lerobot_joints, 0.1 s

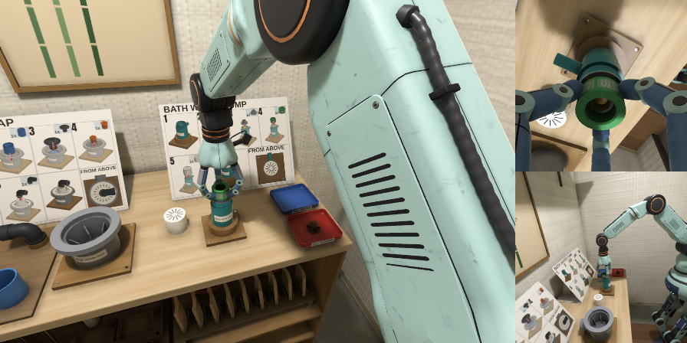R joints 4 30 87 0 56 -166, 538 -40 140, -1 -1 -100, -95 31 1, 38, tips 0 -27 146, 23 13 146, -23 13 146. Torso joints 286. Base. Camera 64 162 550, 69 -45 -57, -53 -85 3
{"j1.pos": 4.0, "j2.pos": 30.2, "j3.pos": 87.2, "j4.pos": 0.1, "j5.pos": 55.8, "j6.pos": -165.8, "grip.pos": 27, "thumb_x.pos": 0.0, "thumb_y.pos": -27.2, "thumb_z.pos": 146.2, "index_x.pos": 23.4, "index_y.pos": 13.1, "index_z.pos": 146.3, "middle_x.pos": -23.1, "middle_y.pos": 13.1, "middle_z.pos": 146.2, "t1.pos": 285.8, "forward.pos": 0.0, "left.pos": 0.0, "turn_left.pos": 0.0}

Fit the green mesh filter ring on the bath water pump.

{"j1.pos": 4.0, "j2.pos": 30.7, "j3.pos": 87.5, "j4.pos": 0.0, "j5.pos": 55.0, "j6.pos": -165.8, "grip.pos": 16, "thumb_x.pos": 0.0, "thumb_y.pos": -10.9, "thumb_z.pos": 139.7, "index_x.pos": 2.4, "index_y.pos": 1.6, "index_z.pos": 135.9, "middle_x.pos": -3.2, "middle_y.pos": 1.7, "middle_z.pos": 136.2, "t1.pos": 285.8, "forward.pos": -0.1, "left.pos": 0.1, "turn_left.pos": 0.0}
